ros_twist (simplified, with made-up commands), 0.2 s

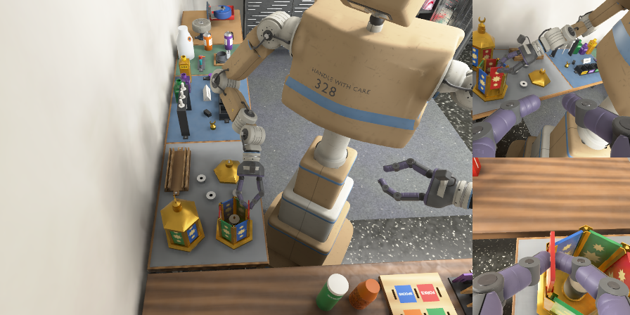R 402 -144 174, 69 37 -62, 49 -87 2, 0, tips 0 -6 145, 0 8 146. L 288 185 444, -10 -93 -35, -92 -5 39, 20, tips 0 18 146, 0 -18 146. Base. Camera 886 114 1074, -54 -35 -77, -53 85 0

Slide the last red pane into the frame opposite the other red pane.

right_twist: {linear: {x: 0.000, y: 0.002, z: -0.131}, angular: {x: 0.00, y: 0.00, z: 0.00}}
right_gripper: {position: 0.000}
right_thumb: {thumb_x: 0.000, thumb_y: 0.000, thumb_z: 0.000}
right_index: {index_x: 0.000, index_y: 0.000, index_z: 0.000}
left_twist: {linear: {x: 0.000, y: 0.000, z: 0.000}, angular: {x: 0.00, y: 0.00, z: 0.00}}
left_gripper: {position: 0.019}
left_thumb: {thumb_x: 0.000, thumb_y: 0.000, thumb_z: 0.000}
left_index: {index_x: 0.000, index_y: 0.000, index_z: 0.000}
cmd_vel: {linear: {x: 0.000, y: 0.000}, angular: {z: 0.00}}
